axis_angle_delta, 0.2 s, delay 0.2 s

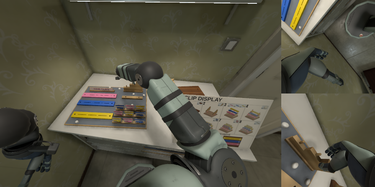R 668 -243 124, -12 -23 -97, 88 -48 0, 35, tips 13 15 104, 17 63 105, 3 63 105, -10 64 102. L 265 250 226, -70 44 -55, -62 0 78, 81, tips 13 10 103, 18 -89 104, 3 -90 105, -11 -90 102. Base. Head -26 47. Camera 126 -34 607, 61 -30 -73, -43 -90 0

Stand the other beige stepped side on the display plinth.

right position: 0.0 0.4 -3.1; rotation: 0.46 -0.87 0.17 0.2; thumb: 0.0 0.0 0.0; index: 0.0 0.0 0.0; middle: 0.0 0.1 0.0; ring: 0.0 0.0 0.0
